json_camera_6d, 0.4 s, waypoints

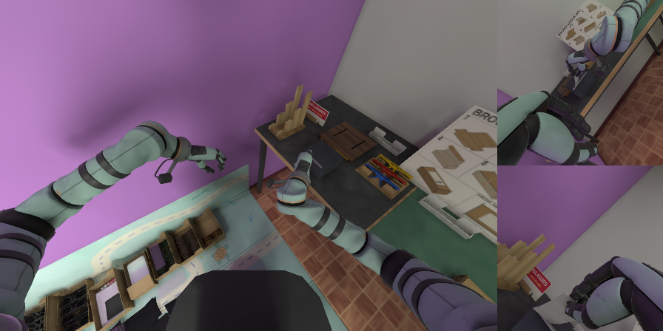R 198 -27 613, 35 -16 92, 32 -91 -28, 0, tips 13 34 103, 18 42 105, 4 44 104. L -102 11 533, 17 53 83, -92 38 -6, 12, tips 13 -27 105, 18 -52 105, 3 -52 105. Base. Head 0 45. Camera 1340, 0 -59 -81
{"right": {"position": [0.198, -0.027, 0.613], "rotation": [-0.880, -0.393, 0.266, 0.321, -0.906, -0.277], "gripper": 0.000, "thumb": [0.013, 0.034, 0.103], "index": [0.018, 0.042, 0.105], "middle": [0.004, 0.044, 0.104]}, "left": {"position": [-0.102, 0.011, 0.533], "rotation": [0.343, 0.759, -0.554, -0.925, 0.377, -0.056], "gripper": 0.012, "thumb": [0.013, -0.027, 0.105], "index": [0.018, -0.052, 0.105], "middle": [0.003, -0.052, 0.105]}, "base": [0.000, 0.000, 0.000], "head": [0.001, 0.786]}

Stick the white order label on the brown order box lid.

{"right": {"position": [0.174, -0.023, 0.589], "rotation": [-0.997, -0.079, 0.023, 0.072, -0.974, -0.217], "gripper": 0.000, "thumb": [0.014, 0.040, 0.101], "index": [0.017, 0.036, 0.102], "middle": [0.004, 0.042, 0.104]}, "left": {"position": [-0.102, 0.011, 0.533], "rotation": [0.343, 0.758, -0.554, -0.924, 0.377, -0.056], "gripper": 0.012, "thumb": [0.013, -0.027, 0.105], "index": [0.018, -0.052, 0.105], "middle": [0.003, -0.052, 0.105]}, "base": [0.000, 0.000, 0.000], "head": [0.002, 0.785]}
